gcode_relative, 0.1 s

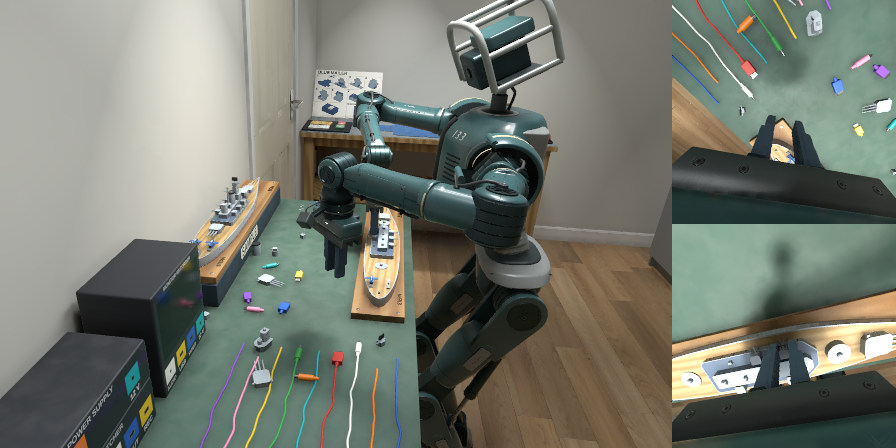R 311 -6 67, 0 -1 -100, -2 -100 1, 14. L 381 379 153, 1 0 -100, 64 -77 0, 25. Base. Camera 298 1252 655, 9 -90 -42, -99 -11 3

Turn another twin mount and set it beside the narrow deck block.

T1 G91 G1 X0.4 Y-0.4 Z0.0 A0.0 B0.0 C0.0 S9.4
